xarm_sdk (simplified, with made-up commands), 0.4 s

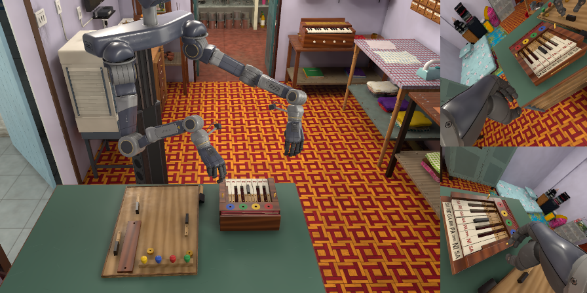R 532 -133 979, 8 -3 -100, 99 -14 8, 20, tips 15 29 125, 24 64 126, 6 65 126, -10 40 66, -22 39 59. L 647 199 991, -13 5 -99, -64 76 12, 20, tips 15 -29 124, 21 -64 125, 4 -64 126, -12 -65 122, -28 -67 109. Base. Camera 1282 -954 1890, -55 62 -56, 75 67 0
right.set_servo_cartesian([531.5, -133.1, 979.3, 175.4, 1.1, 81.7])
right.set_gripper_position(177)
right.move_thumb(14.8, 29.3, 124.7)
right.move_index(23.8, 63.8, 125.5)
right.move_middle(6.2, 64.8, 126.0)
right.move_ring(-10.0, 40.2, 65.6)
right.move_little(-21.6, 39.0, 59.2)
left.set_servo_cartesian([646.8, 198.5, 990.6, 173.0, -4.2, -139.6])
left.set_gripper_position(178)
left.move_thumb(14.8, -29.1, 124.4)
left.move_index(20.9, -64.1, 125.0)
left.move_middle(4.1, -64.3, 125.5)
left.move_ring(-12.4, -64.9, 121.7)
left.move_little(-27.6, -67.3, 109.4)
base.move(0.0, 0.0, 0.0)

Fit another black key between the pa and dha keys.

right.set_servo_cartesian([477.5, -185.9, 976.0, 175.5, 1.1, 51.8])
right.set_gripper_position(180)
right.move_thumb(14.7, 29.4, 124.7)
right.move_index(23.8, 64.7, 125.5)
right.move_middle(6.1, 64.9, 125.9)
right.move_ring(-10.1, 39.9, 64.9)
right.move_little(-21.0, 39.1, 59.0)
left.set_servo_cartesian([646.8, 198.2, 990.7, 173.0, -4.2, -139.6])
left.set_gripper_position(174)
left.move_thumb(14.6, -29.7, 124.8)
left.move_index(20.9, -64.3, 125.1)
left.move_middle(4.2, -65.0, 124.9)
left.move_little(-27.6, -67.4, 109.4)
base.move(0.0, 0.2, 0.0)
